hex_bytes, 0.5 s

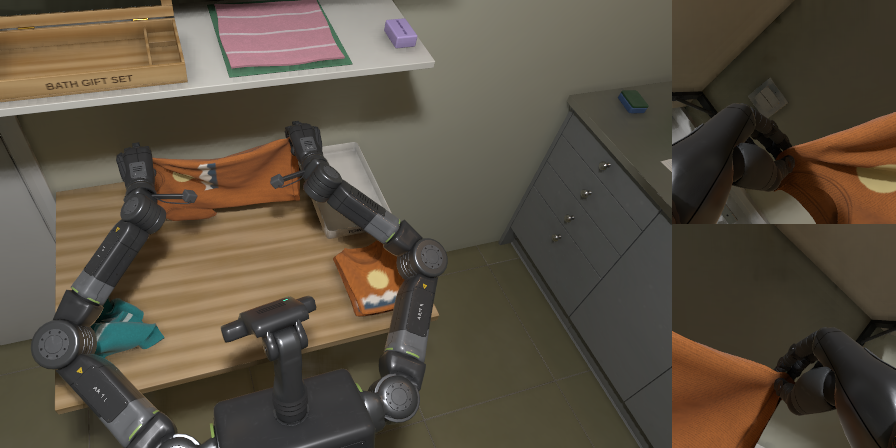R -28 955 1058, -22 68 70, -21 -74 64, 0, tips 16 47 121, 22 60 126, 5 58 125, -13 53 122, -28 55 109. L -380 956 945, -23 67 70, 21 74 -64, 0, tips 16 -45 122, 20 -59 125, 4 -59 125, -13 -53 122, -27 -56 109. Base. Camera 1244, 7 77 63, 100 -9 0

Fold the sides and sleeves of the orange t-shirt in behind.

8015517C88EF80680FFFF800800800800800800800800800800800800800800800801AA97C46F47FD801FFF800800800800800800800800800800800800800800800800800800
